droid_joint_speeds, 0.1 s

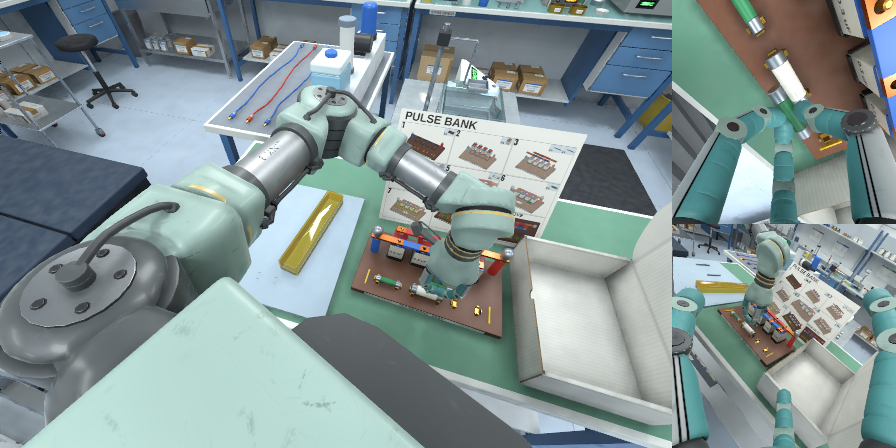R joints -13 32 58 140 -88 99 -144, 279 -277 332, 52 84 -12, 84 -53 -11, 142, tips 0 -82 147, 71 41 147, -71 41 147. L joints 83 21 -101 109 -129 94 78, 423 45 91, 0 -1 -100, 96 29 0, 4, tips 0 18 146, 4 -4 146, -5 -3 145. Torso joints 457. Base. Head 39 51. Camera 84 46 636, 49 39 -78, 62 -78 0

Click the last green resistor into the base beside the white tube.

[0.00, 0.00, 0.00, 0.01, 0.00, 0.00, 0.01, 0.00, 0.000, 0.000, 0.000, 0.000, 0.000, 0.000, 0.000, 0.000, 0.000, -0.12, -0.46, 0.02, -0.66, 0.04, -0.06, -0.13, 0.68, 0.000, 0.000, 0.000, 0.000, 0.000, 0.000, 0.000, 0.000, 0.000, 0.000, 0.000, 0.000, 0.00, 0.00, 0.00]
